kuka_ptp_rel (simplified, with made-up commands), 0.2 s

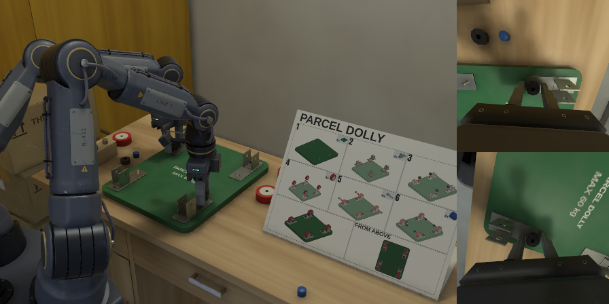R joints -57 44 -73 105 25 58 41, 436 -204 797, 0 0 -100, 90 44 0, 34. L joints -16 56 14 59 -31 77 -59, 583 18 796, 0 0 -100, 100 -7 0, 34. Torso joints 337. Base. Camera -411 -912 1550, 70 52 -50, 59 -81 -2

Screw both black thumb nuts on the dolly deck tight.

R: PTP_REL {A1 2.59, A2 -4.18, A3 5.89, A4 -0.24, A5 -6.49, A6 -1.55, A7 -16.89}
L: PTP_REL {A1 -2.06, A2 -0.27, A3 -4.32, A4 -0.01, A5 3.57, A6 -0.86, A7 20.83}
